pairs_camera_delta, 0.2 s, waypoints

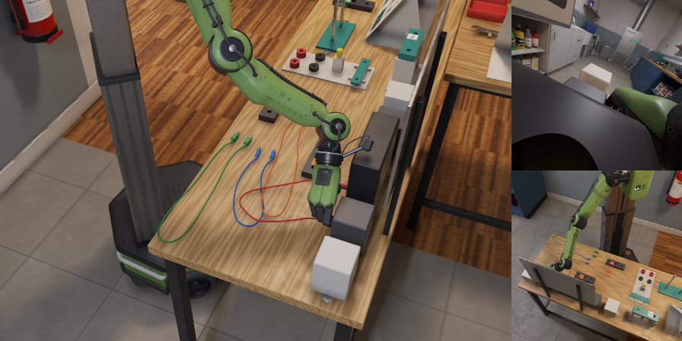R 175 121 1292, 14 81 57, -39 58 -72, 0, tips 5 38 104, 19 52 108, 6 45 63, -10 43 56. Base. Camera 1042, 0 -71 -71

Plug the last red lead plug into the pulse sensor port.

position x=+0 y=-3 z=+0 rotation rx=-0.9 ry=+0.1 rz=-0.7 grip=+1 thumb thumb_x=+14 thumb_y=+16 thumb_z=-7 index index_x=+3 index_y=-14 index_z=-10 middle middle_x=+0 middle_y=+0 middle_z=+0 ring ring_x=+0 ring_y=+0 ring_z=+0 | base forward=+1 left=+0 turn_left=+0.0
